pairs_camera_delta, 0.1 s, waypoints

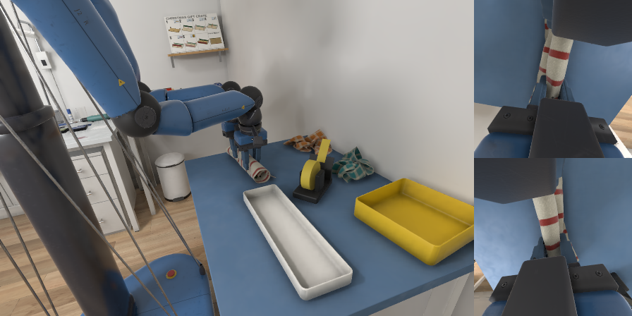R 48 20 808, 5 84 54, 93 -24 29, 28. L 10 -18 900, 14 94 30, -93 23 -28, 27. Base. Camera 397, -10 -90 -42

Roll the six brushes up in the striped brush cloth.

R: position x=+0 y=-2 z=-1 rotation rx=+0.0 ry=+0.0 rz=-0.2 grip=-10 | L: position x=+0 y=-2 z=-1 rotation rx=+0.2 ry=+0.1 rz=-0.8 grip=-10 | base forward=+0 left=+1 turn_left=+0.0
